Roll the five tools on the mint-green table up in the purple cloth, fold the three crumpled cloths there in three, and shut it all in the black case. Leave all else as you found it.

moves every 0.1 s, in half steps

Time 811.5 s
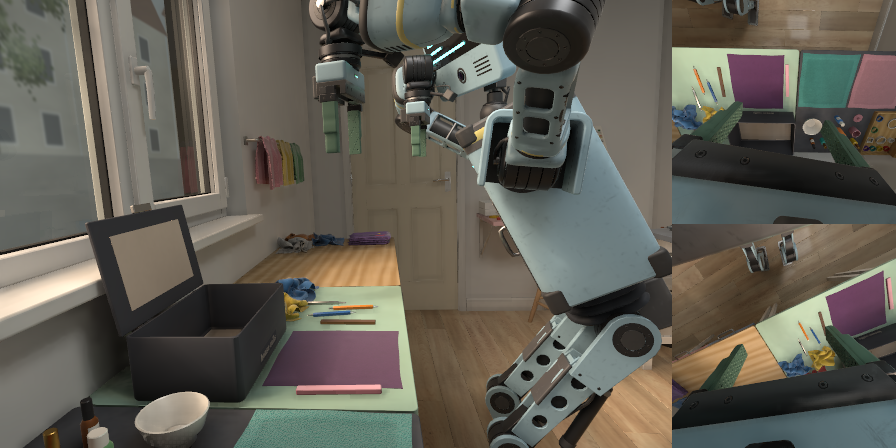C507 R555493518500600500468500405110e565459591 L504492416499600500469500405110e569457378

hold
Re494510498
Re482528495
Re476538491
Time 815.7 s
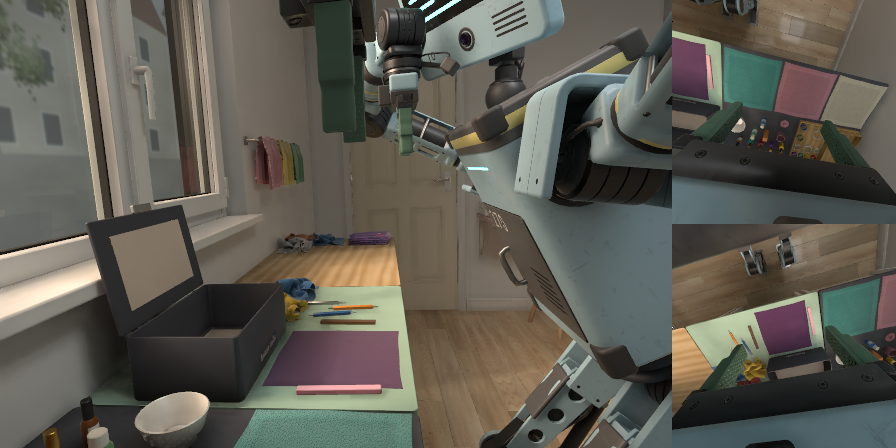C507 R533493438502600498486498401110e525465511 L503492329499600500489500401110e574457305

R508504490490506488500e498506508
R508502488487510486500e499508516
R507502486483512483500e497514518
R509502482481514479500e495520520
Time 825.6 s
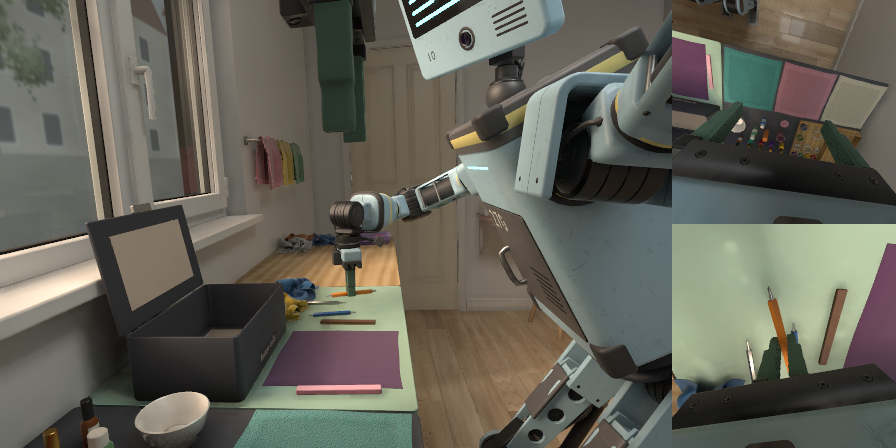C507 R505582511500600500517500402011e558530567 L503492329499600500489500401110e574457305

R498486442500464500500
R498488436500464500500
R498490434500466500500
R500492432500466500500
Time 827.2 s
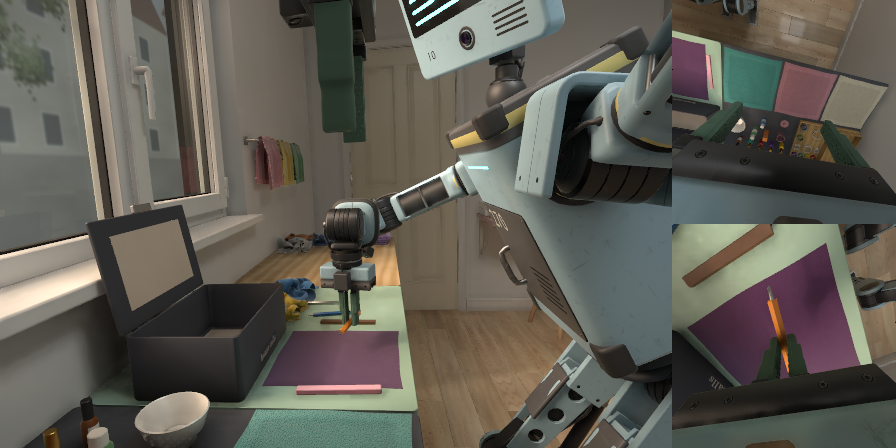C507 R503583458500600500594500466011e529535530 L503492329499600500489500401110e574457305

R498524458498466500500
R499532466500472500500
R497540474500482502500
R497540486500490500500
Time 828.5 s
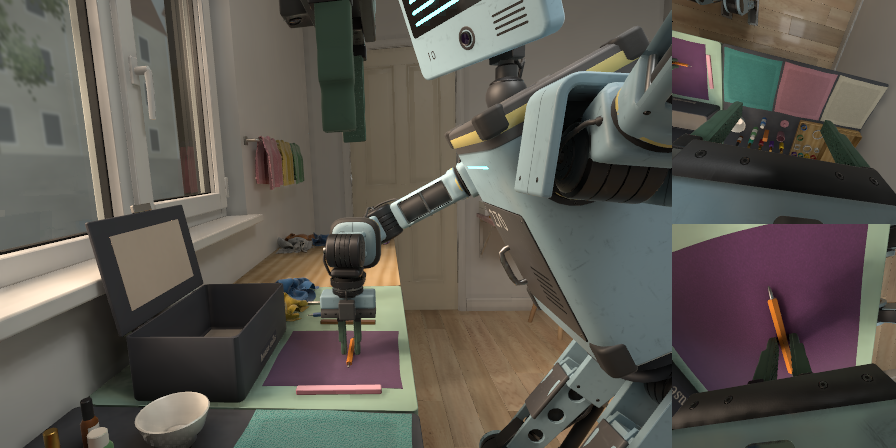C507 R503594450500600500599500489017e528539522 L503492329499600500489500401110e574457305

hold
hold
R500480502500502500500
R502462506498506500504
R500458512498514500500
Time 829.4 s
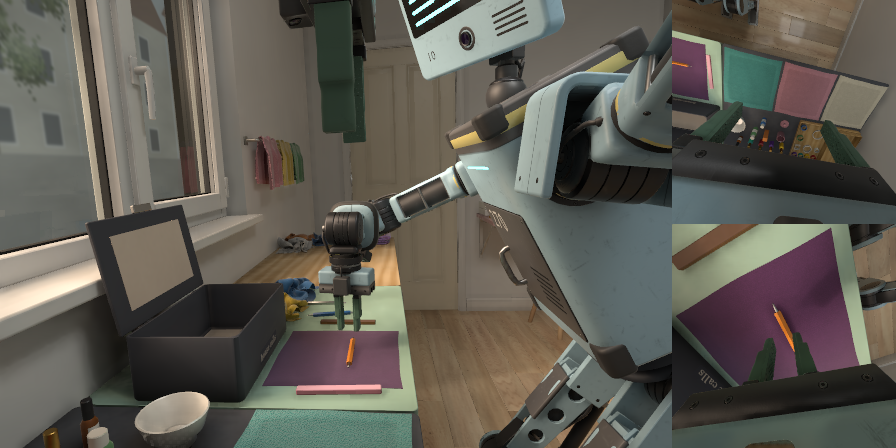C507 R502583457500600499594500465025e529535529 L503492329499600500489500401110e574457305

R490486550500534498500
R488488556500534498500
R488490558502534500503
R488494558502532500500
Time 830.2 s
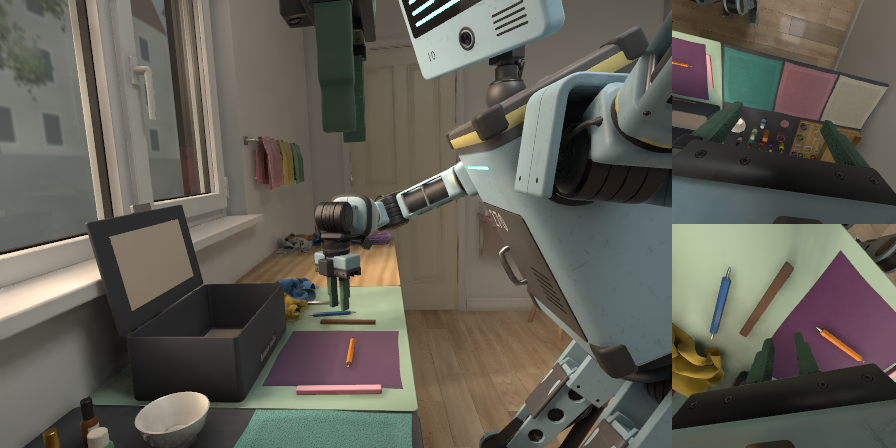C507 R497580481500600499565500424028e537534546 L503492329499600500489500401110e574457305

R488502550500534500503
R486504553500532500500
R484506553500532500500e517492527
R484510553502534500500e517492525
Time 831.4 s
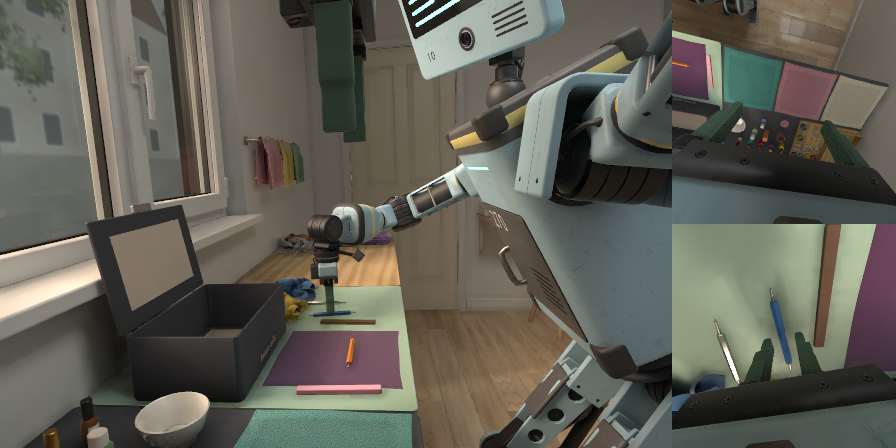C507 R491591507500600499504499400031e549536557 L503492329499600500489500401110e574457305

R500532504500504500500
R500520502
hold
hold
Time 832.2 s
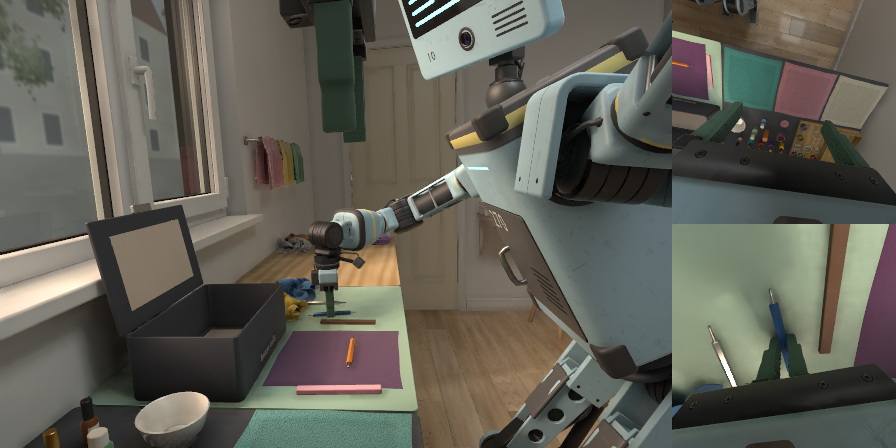C507 R491595507500600499503499400011e550537557 L503492329499600500489500401110e574457305

hold
hold
R500480496502496500500
R502460492502492500500
R501452486500488502500
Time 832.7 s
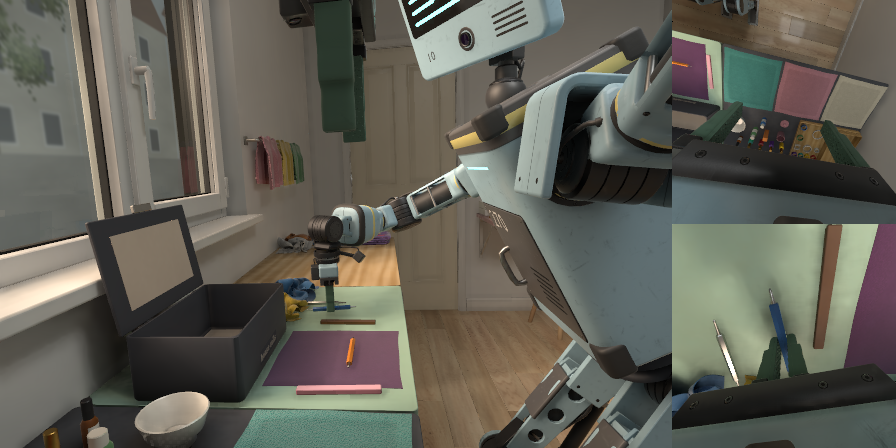C507 R491590506500600500507500400011e549536557 L503492329499600500489500401110e574457305

R503454482500482500500
R507464472500474500500
R509476464500468500500e482486489
R510484458500466500500
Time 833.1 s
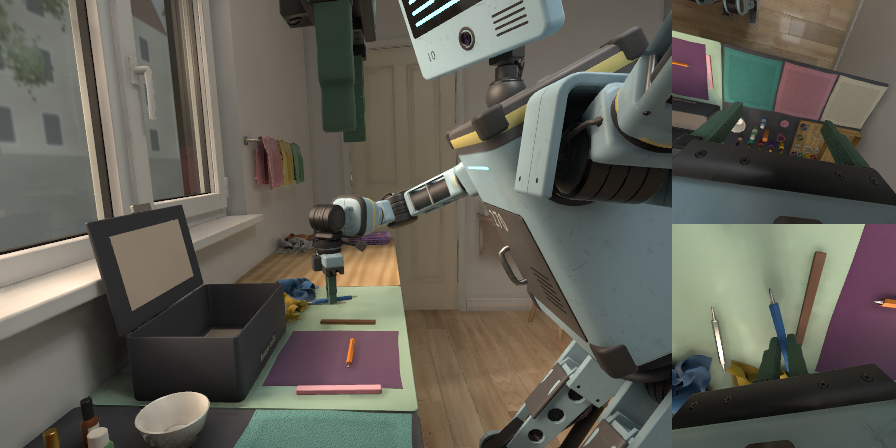C507 R493583499500600500527500404011e546533556 L503492329499600500489500401110e574457305

R510486454500468500500
R512490450500468500500
R512490448500466500500
R510492448500466498500
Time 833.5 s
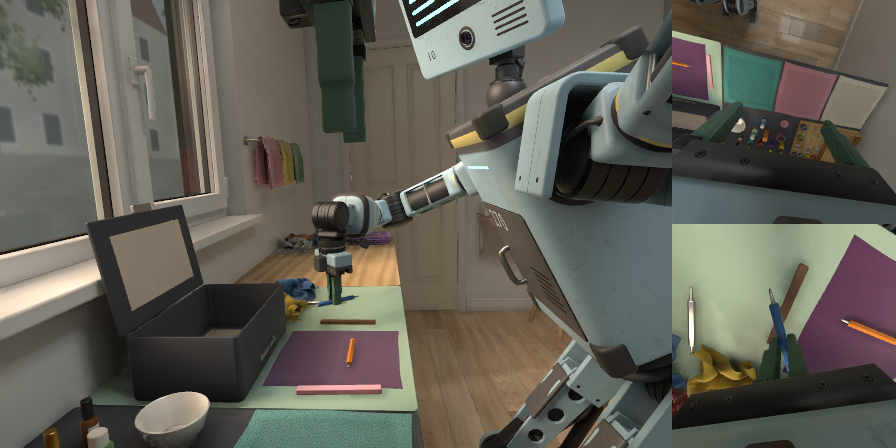C507 R495580489500600500550500413011e541533551 L503492329499600500489500401110e574457305

R510494446500466498500
R508498448500468500500
R506498450500468500500
R504500450500466500500
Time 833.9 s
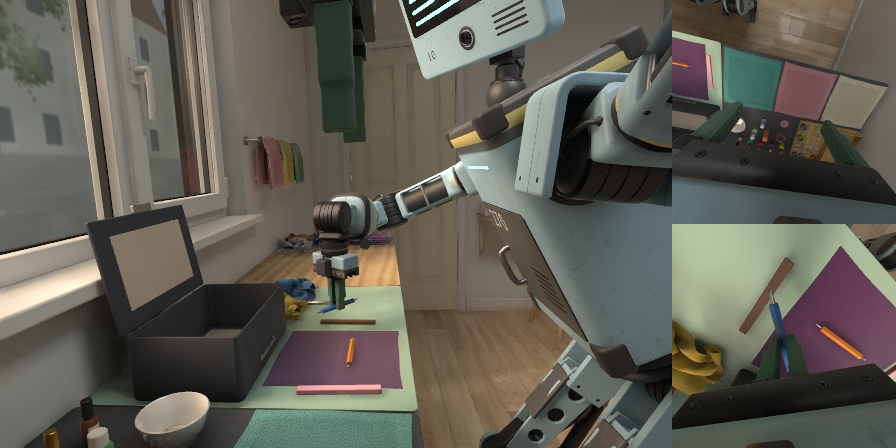C507 R496580477500600500569500428011e536533544 L503492329499600500489500401110e574457305

R502502450500466500500
R502504450500466500500
R500506448500468500500
R500510448498468500500
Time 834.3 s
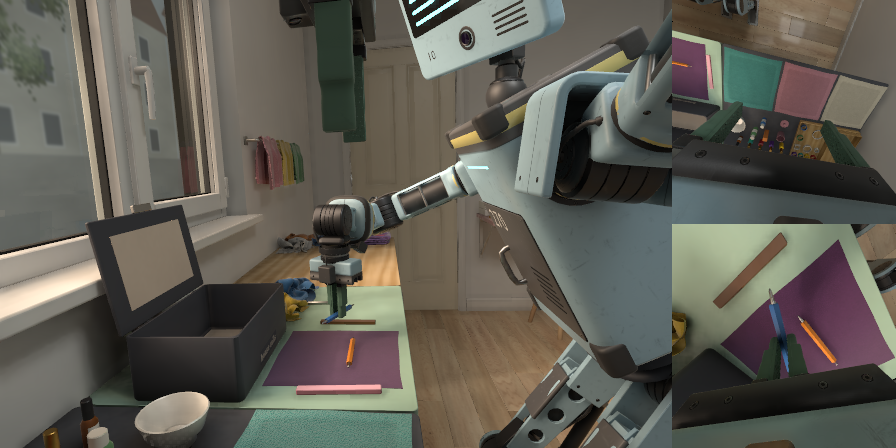C507 R497581468500600501584500445011e531534536 L503492329499600500489500401110e574457305

R500512450498466500500e481496463
R500512452500466500500
R500516454500468500500
R500520458500468500500
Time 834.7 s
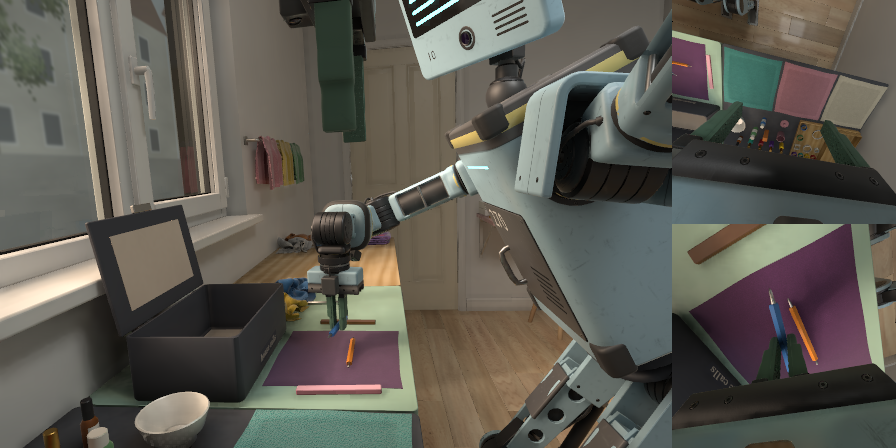C507 R497584456500600500596500470011e528533528 L503492329499600500489500401110e574457305

R501524462500468500500
R501530470500474500500
R501538478500482500500
R499538486498490502500
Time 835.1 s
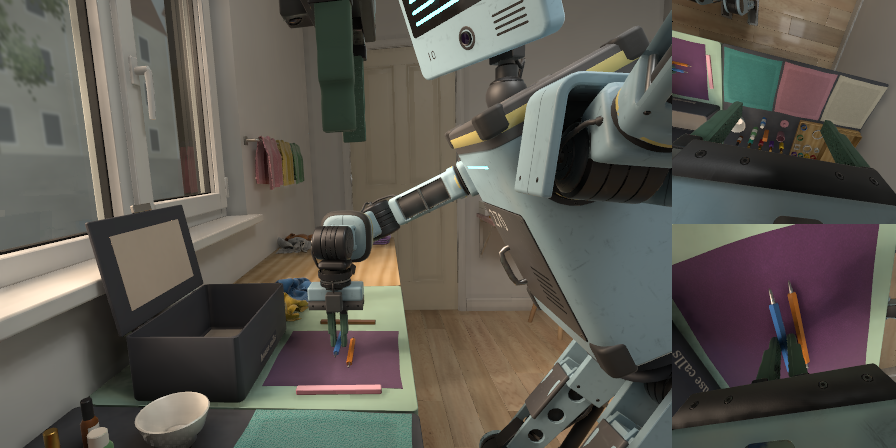C507 R497590450500600501599500486011e527535521 L503492329499600500489500401110e574457305

R500532492
R500518496500498500500
R500506500
hold
hold
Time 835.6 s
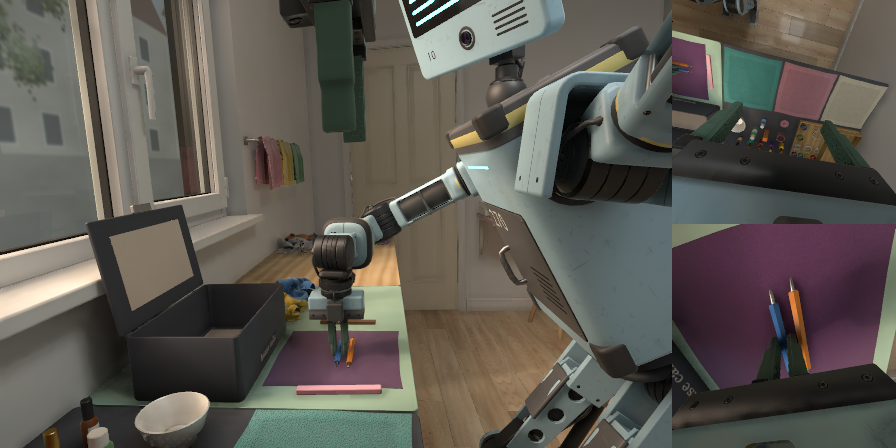C507 R497594449500600500599500489011e527537520 L503492329499600500489500401110e574457305

R500500500500500500510
R500500500500500500505
hold
hold
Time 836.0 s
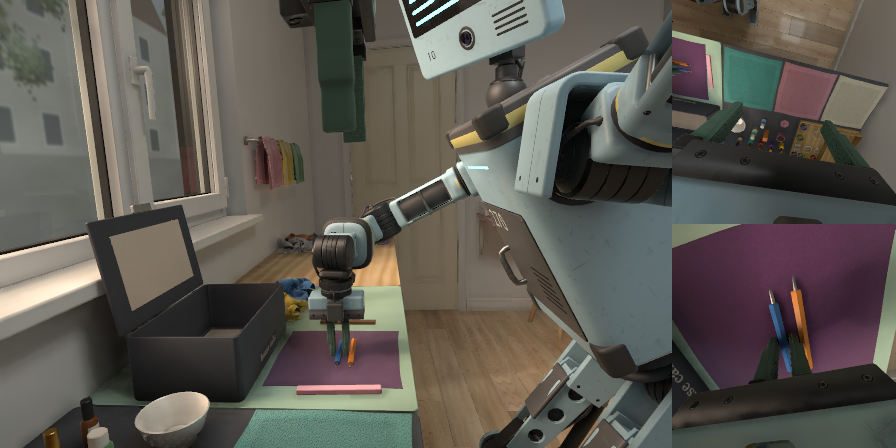C507 R497594450500600500599500489016e527537520 L503492329499600500489500401110e574457305

hold
hold
R500480502500502500500
R500462504498504500500
R500456512498512500500
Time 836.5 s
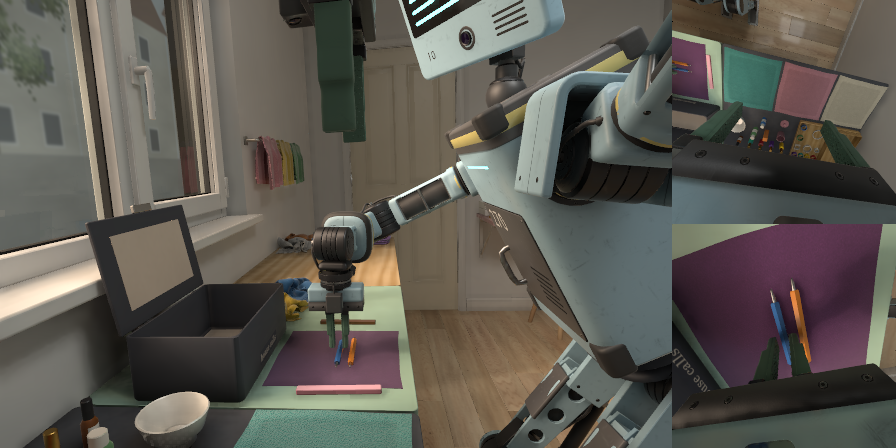C507 R497589450499600500599500486016e527536521 L503492329499600500489500401110e574457305

R503462520500520498503
R501466530500528498500
R497472540500532500500
R498478552500534500500e510488546
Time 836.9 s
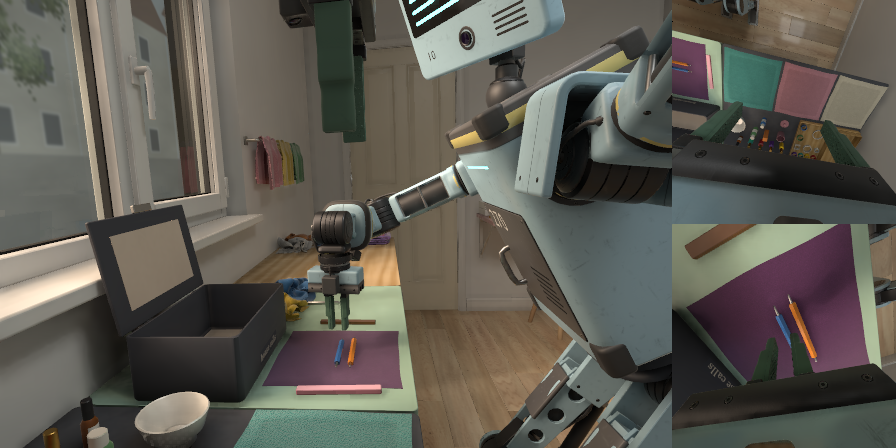C507 R497583456500600500595500469019e528534527 L503492329499600500489500401110e574457305

R498482560500534500504
R497484568500534500500
R497486572500534500500
R497488574502532498500
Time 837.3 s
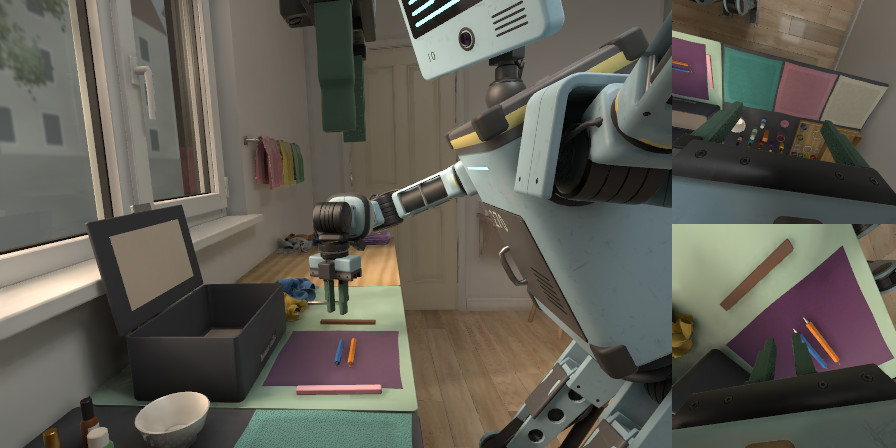C507 R496579472500600499582500443023e532532539 L503492329499600500489500401110e574457305

R495490574502534498504
R493494574500534500500
R493496574500534500500
R495498570500534500500
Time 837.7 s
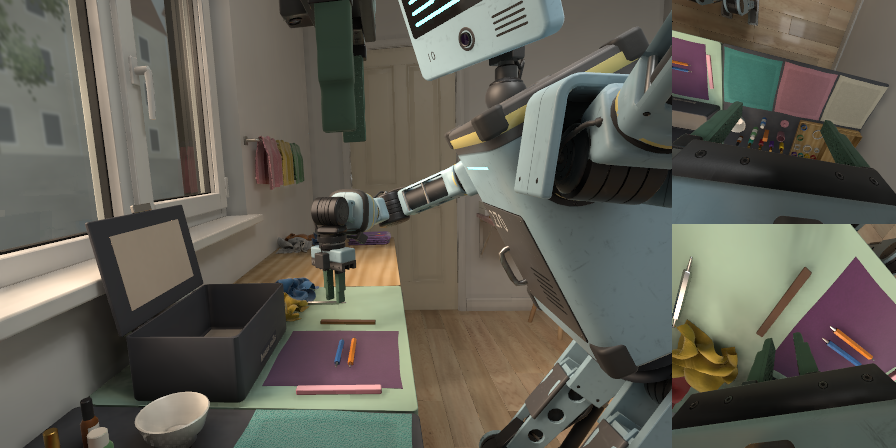C507 R495578488500600500565500424027e539531550 L503492329499600500489500401110e574457305

R492500566500534500500
R489502568500534500500
R485504571502534500500e527488535
R483508575502534500500e527486531
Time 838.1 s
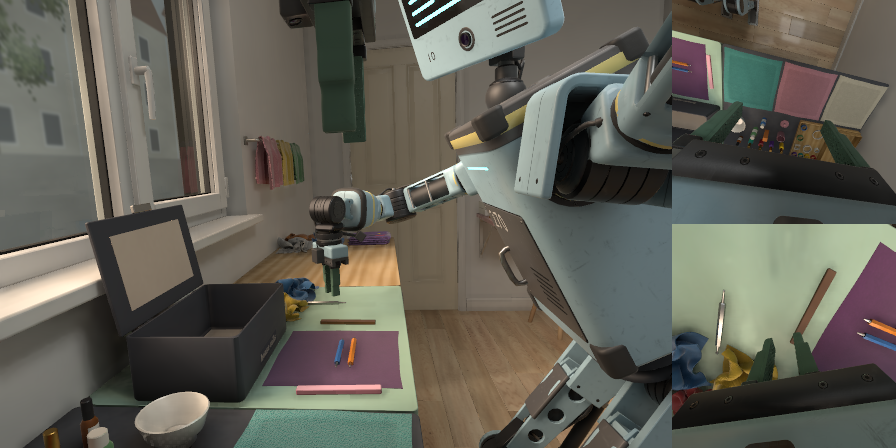C507 R493578503500600500544500410027e546530558 L503492329499600500489500401110e574457305

R481508575500532500500
R481510573500532500500
R481516571500534500500
R480516565500534500500
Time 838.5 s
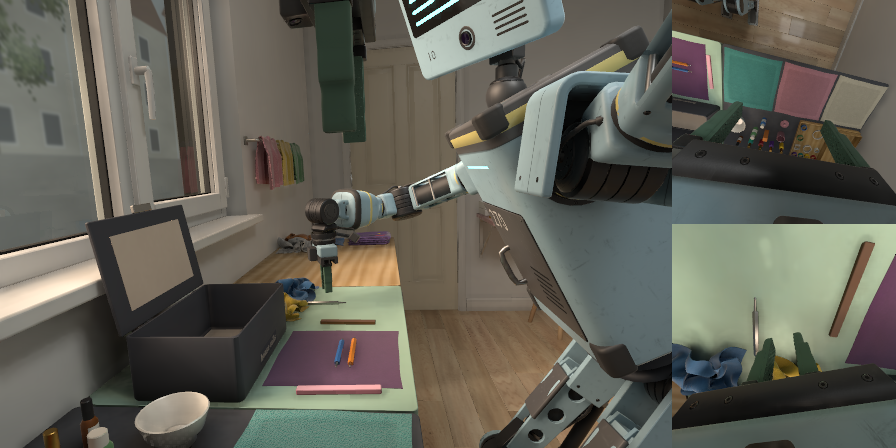C507 R489580517500600499523499403027e551528563 L503492329499600500489500401110e574457305

R482518559500534500500
R486520549502534500500
R487524538502532500500
R491538526500524500500
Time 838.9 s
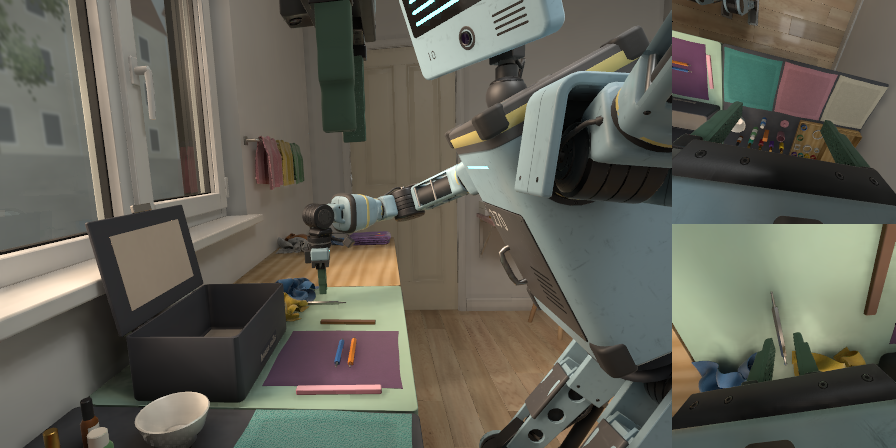C507 R485586529500600500496500400027e554529564 L503492329499600500489500401110e574457305

R495550516500514500500
R498546508500506502500
R498534504500504502500
R500518502
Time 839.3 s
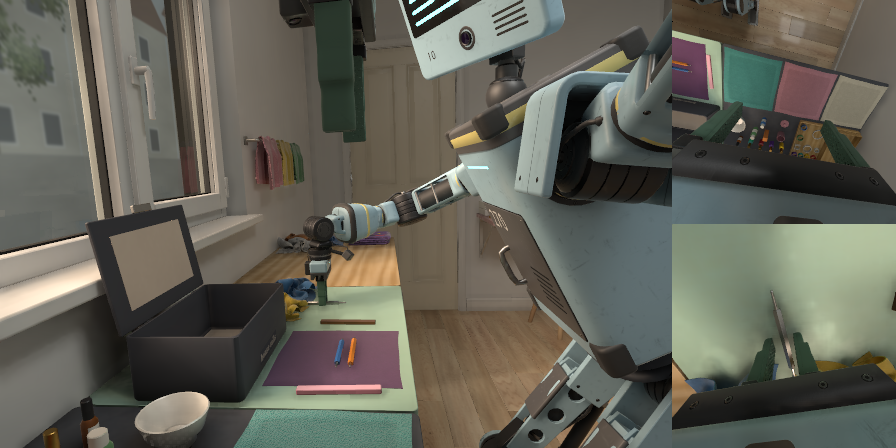C507 R485594530500600499491499400027e555533563 L503492329499600500489500401110e574457305

R500506500
hold
hold
R500500500500500500473
hold
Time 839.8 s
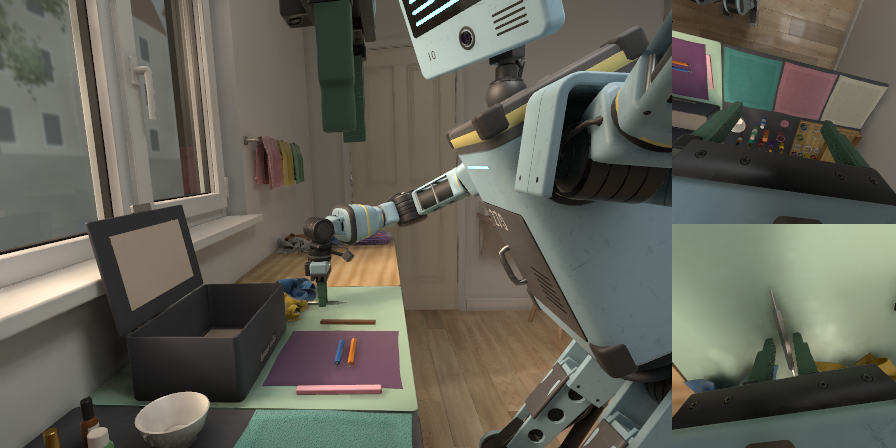C507 R485595530500600499491499400019e555533563 L503492329499600500489500401110e574457305

hold
hold
hold
hold
R502480498502498500500
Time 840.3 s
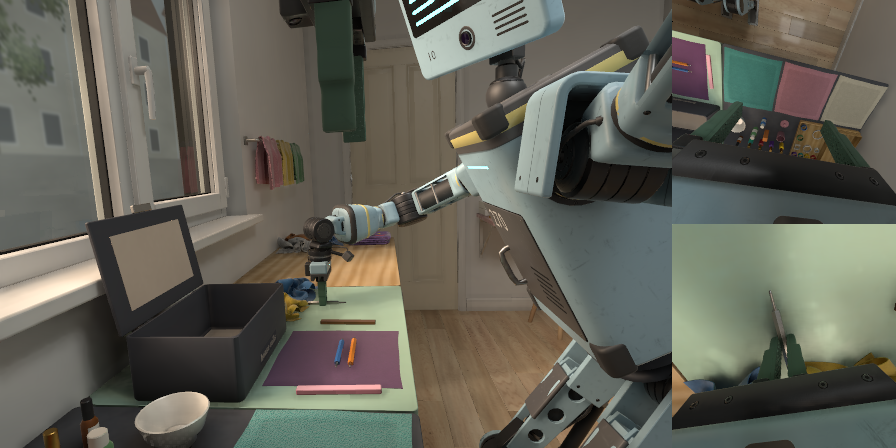C507 R485595530500600500491500400009e555533563 L503492329499600500489500401110e574457305

R504460496502494500500e496478508
R506450492500490500500
R507450486500484498500
R511460476500476498500
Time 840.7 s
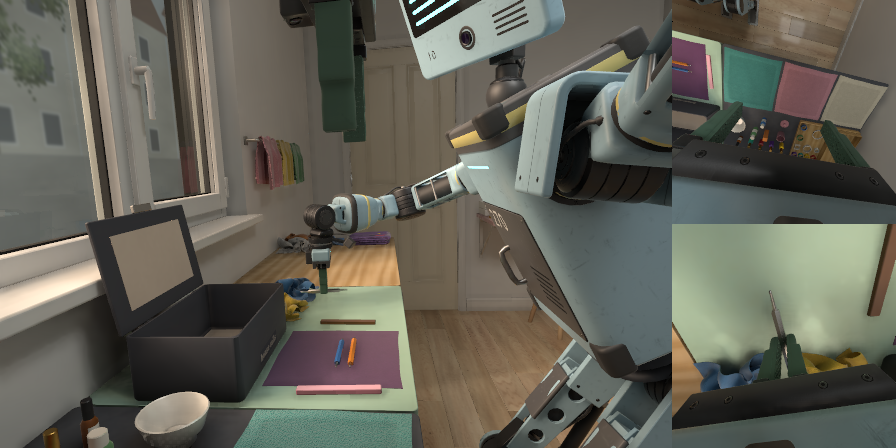C507 R486584528500600500501500400009e554529565 L504492329499600500489500401110e574457305

R515472463500470500500
R516482451500466500500
R518484441500466500500
R520486433500466498500
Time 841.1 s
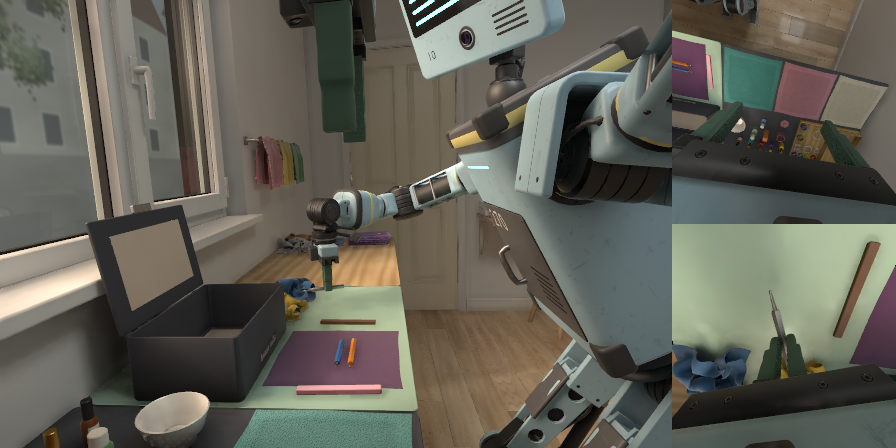C507 R490580517500600501525501403009e552528563 L503492329499600500489500401110e574457305

R519488427500466498500
R519490423498466500500
R517490423498468500500
R517494425500468500500e467502469
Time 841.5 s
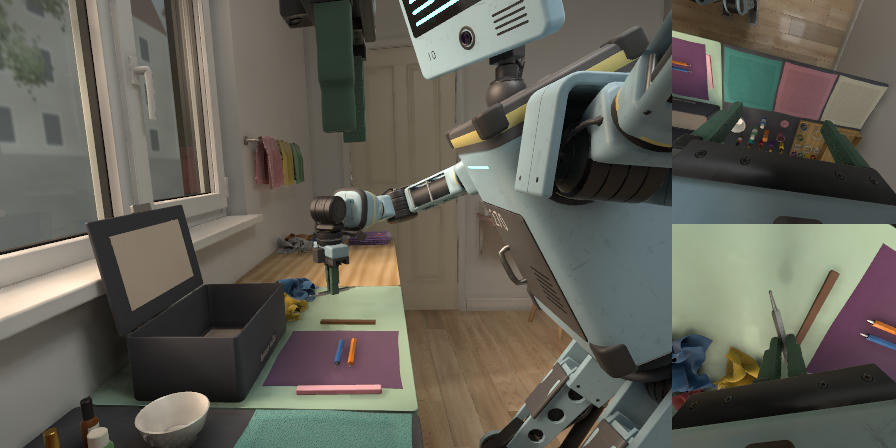C507 R493578503500600500546500411009e547530558 L503492329499600500489500401110e574457305

R515496425500466500500
R513498429498466498500
R512498434498468498500
R510502434500468500500
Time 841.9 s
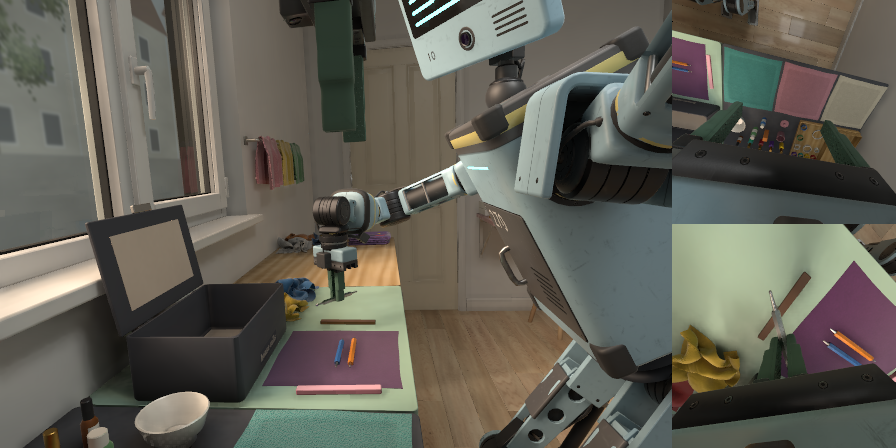C507 R496578487501600500566499425009e540531551 L503492329499600500489500401110e574457305

R509504432500466500500
R509506430500466500500
R507506430500466500500
R507508432500466500500
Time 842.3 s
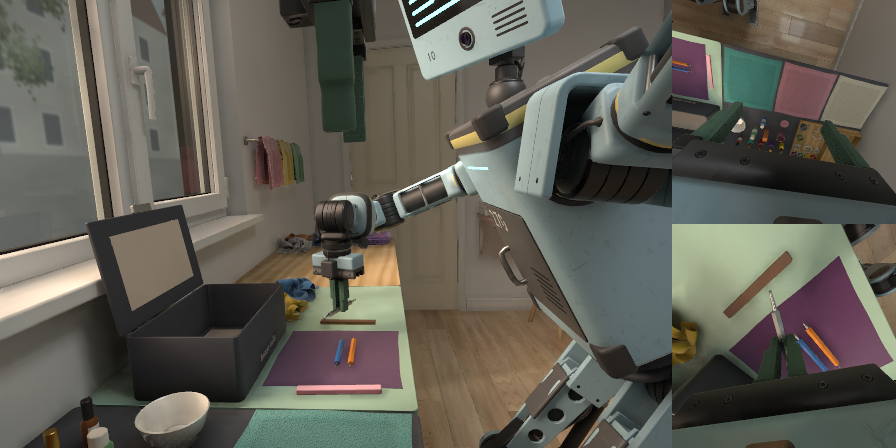C507 R498579471501600501585500447009e533533540 L503492329499600500489500401110e574457305

R506510434498468500500
R506514436498468500500e476500453
R506514440500466500500
R504516446500466502500
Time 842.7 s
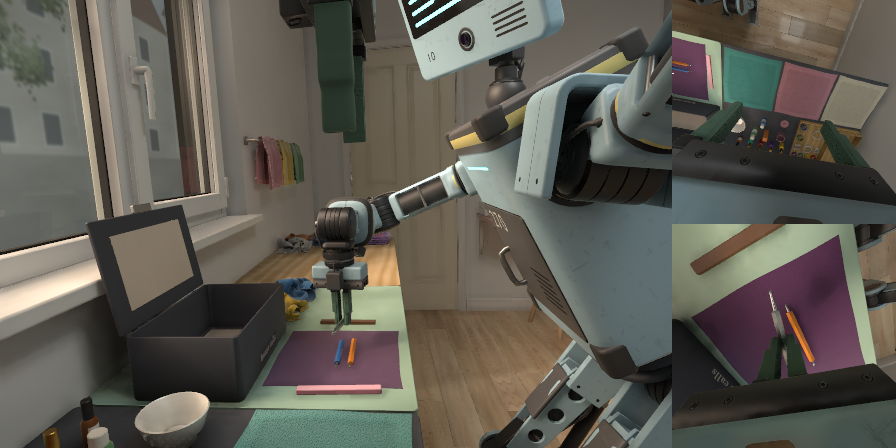C507 R499582457501600501595500470009e528533530 L503492329499600500489500401110e574457305

R504520452498468500500
R503528462498474500500
R501534472500482500500
R501534484500488500500
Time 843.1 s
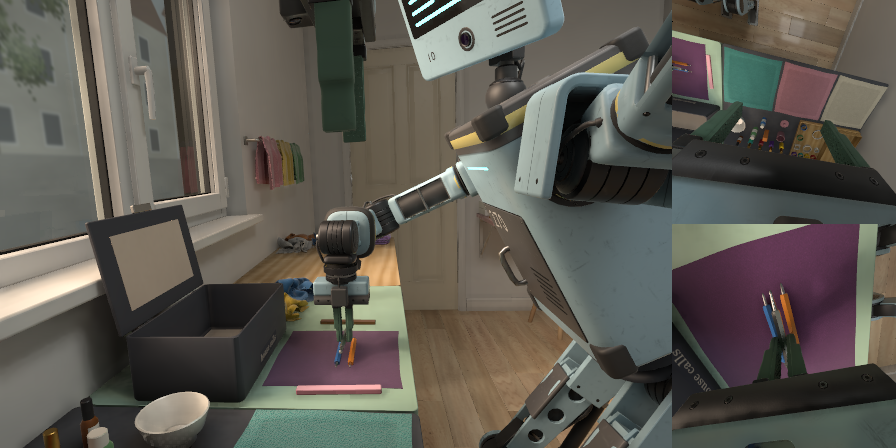C507 R500588450501600500599499486009e526535522 L503492329499600500489500401110e574457305

R502530490
R500518496
hold
hold
hold
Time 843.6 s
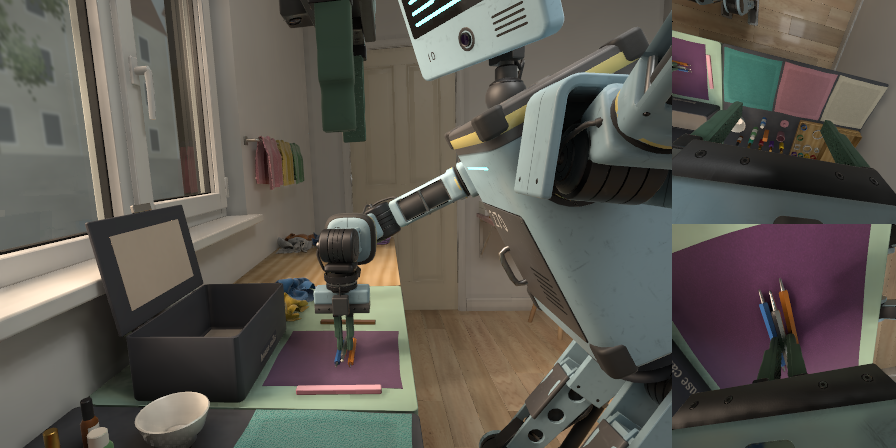C507 R500591449500600500599500488009e527537521 L503492329499600500489500401110e574457305

R500500500500498500510
R500500500500498500508
hold
hold
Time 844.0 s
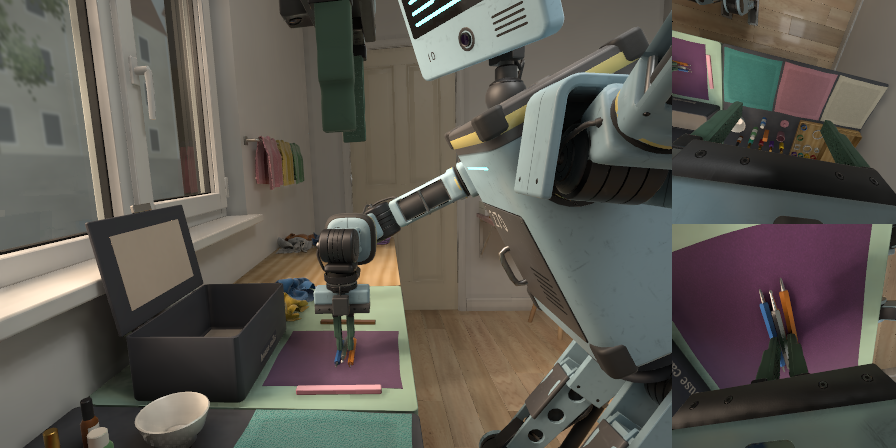C507 R500591449500600500599500489017e527537521 L503492329499600500489500401110e574457305

hold
hold
hold
hold
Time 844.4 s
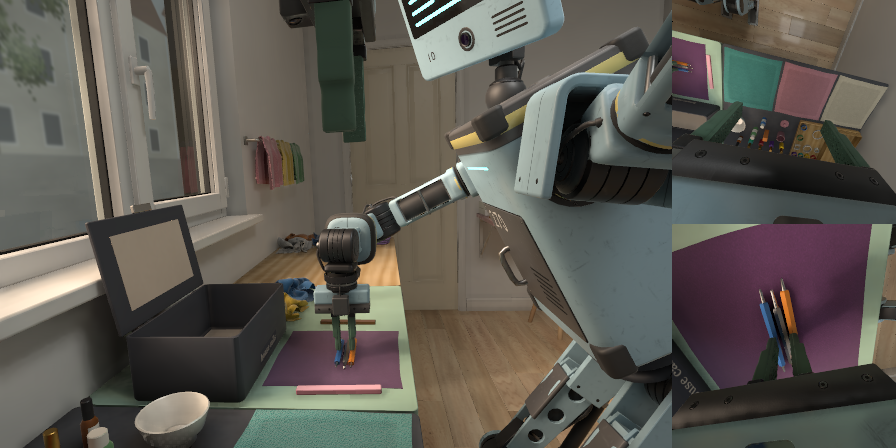C507 R500591449500600500599500489017e527537521 L503492329499600500489500401110e574457305

R500488504500506500500
R500474508500514500503
R501468516500522500500
R503474520500526502500
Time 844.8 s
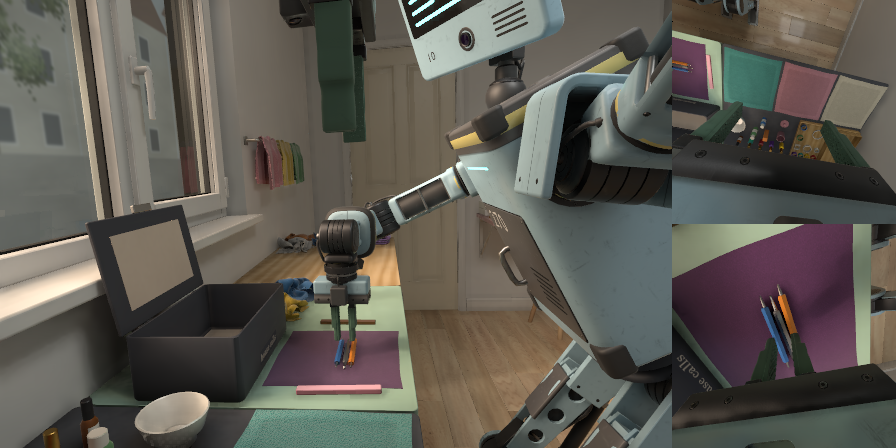C507 R500587450500600500598500480020e527536523 L503492329499600500489500401110e574457305

R503480526502530502500
R503486530502532500505
R501488532500534500500
R501490532500534500500
